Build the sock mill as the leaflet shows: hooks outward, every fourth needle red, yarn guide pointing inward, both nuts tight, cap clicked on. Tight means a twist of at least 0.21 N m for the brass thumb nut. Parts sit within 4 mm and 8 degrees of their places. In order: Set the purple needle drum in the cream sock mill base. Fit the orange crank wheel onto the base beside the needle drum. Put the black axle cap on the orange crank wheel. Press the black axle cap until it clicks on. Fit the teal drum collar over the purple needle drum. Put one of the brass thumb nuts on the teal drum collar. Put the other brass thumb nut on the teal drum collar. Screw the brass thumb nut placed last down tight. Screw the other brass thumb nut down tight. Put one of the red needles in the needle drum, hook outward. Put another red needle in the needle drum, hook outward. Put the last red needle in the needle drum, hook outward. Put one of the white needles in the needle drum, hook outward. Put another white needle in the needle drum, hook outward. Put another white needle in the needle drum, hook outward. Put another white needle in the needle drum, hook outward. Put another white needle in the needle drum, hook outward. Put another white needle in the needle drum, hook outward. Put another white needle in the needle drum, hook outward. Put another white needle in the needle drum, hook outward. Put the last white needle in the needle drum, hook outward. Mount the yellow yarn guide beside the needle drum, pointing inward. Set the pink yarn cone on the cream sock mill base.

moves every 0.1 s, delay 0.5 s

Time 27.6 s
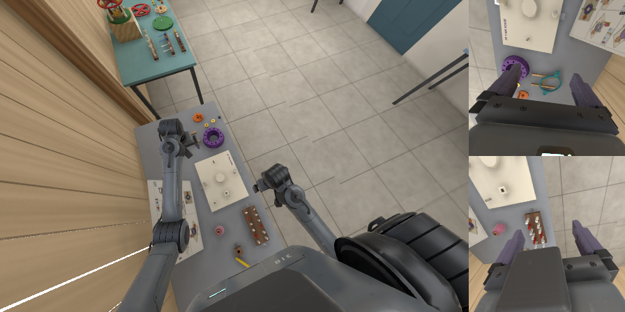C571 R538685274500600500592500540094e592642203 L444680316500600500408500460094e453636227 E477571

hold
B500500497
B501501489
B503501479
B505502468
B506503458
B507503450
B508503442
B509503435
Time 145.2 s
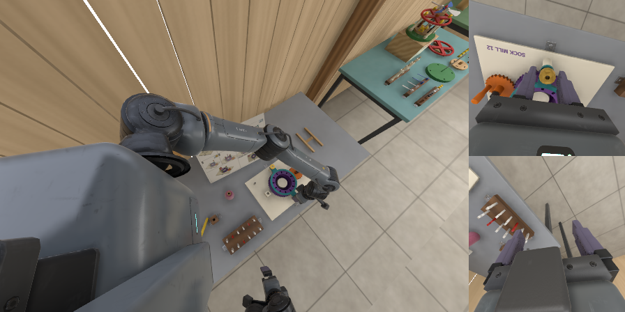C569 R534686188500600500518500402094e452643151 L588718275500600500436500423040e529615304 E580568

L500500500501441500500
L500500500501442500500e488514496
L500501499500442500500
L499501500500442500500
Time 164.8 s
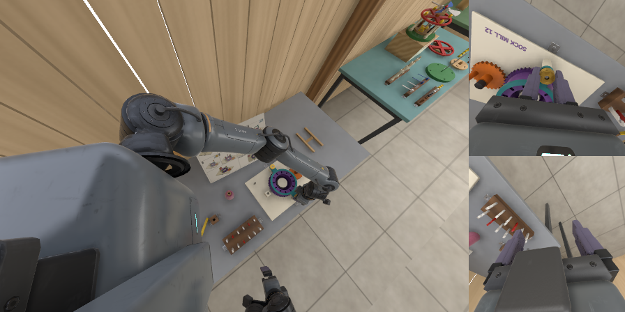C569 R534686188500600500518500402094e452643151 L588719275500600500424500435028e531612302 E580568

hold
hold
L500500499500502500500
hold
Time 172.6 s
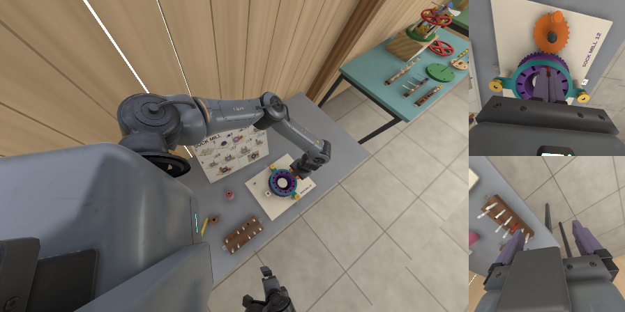C569 R534686188500600500518500402094e452643151 L585716304500600499558499418005e527604325 E580568

L500500500500501500509
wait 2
L500497500
L498485498
L494474494500503500500
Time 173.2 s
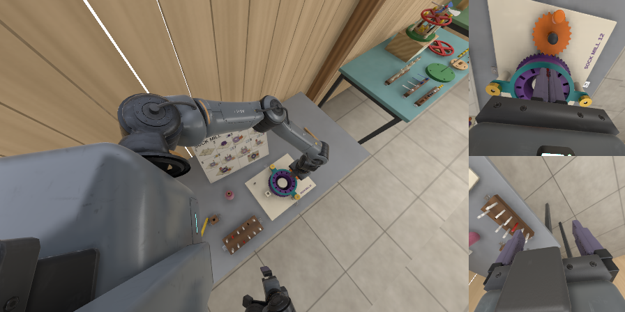C569 R534686188500600500518500402094e452643151 L585717304501600499557499418005e527604325 E580568

L480478481501513500500
L464488465501523500503
L456496456500528501500
L455499456500529501500
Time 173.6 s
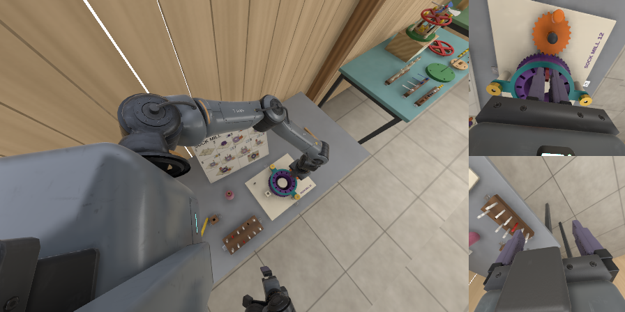C569 R534686188500600500518500402094e452643152 L584714304501600499557499418014e527603327 E580568

L454499455500529500500
L454499455500529500500
L454499455500529501500
L455499455500529501500
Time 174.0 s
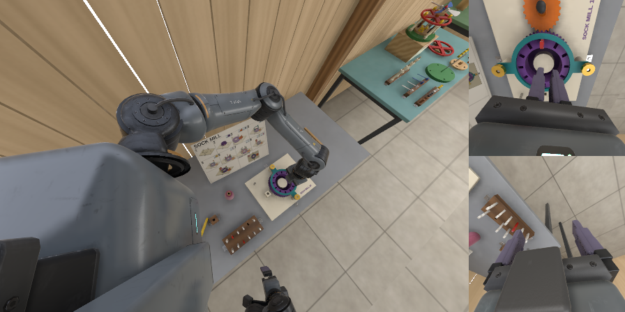C569 R534686188500600500518500402094e452643152 L571707291501600500530500405014e524600334 E580568

L455499456499528500500
L457499458500527500500
L464499465500523501500
L474499473500517501500
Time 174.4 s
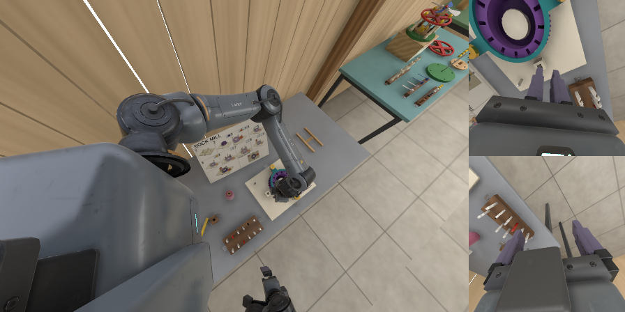C569 R534686188500600500518500402094e452643151 L551707271501600500485500401017e525602331 E580568

L486499487500509500500
hold
hold
hold
